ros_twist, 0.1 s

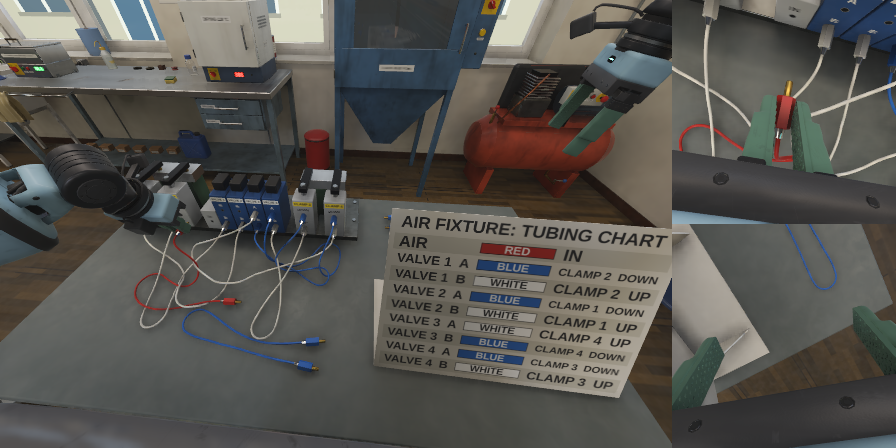R 621 -363 1190, 6 17 -98, 95 -31 0, 110. L 521 391 988, 42 0 -91, 1 -100 0, 15. Base. Head 5 44. Camera 169 7 1369, 72 6 -69, 9 -100 0

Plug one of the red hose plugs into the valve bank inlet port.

right_twist: {linear: {x: 0.000, y: 0.000, z: 0.000}, angular: {x: 0.00, y: 0.00, z: 0.00}}
right_gripper: {position: 0.110}
left_twist: {linear: {x: 0.104, y: 0.005, z: -0.139}, angular: {x: -0.03, y: -0.29, z: -0.06}}
left_gripper: {position: 0.000}
cmd_vel: {linear: {x: 0.000, y: 0.000}, angular: {z: 0.00}}
head: {pan: 0.00, tilt: 0.00}
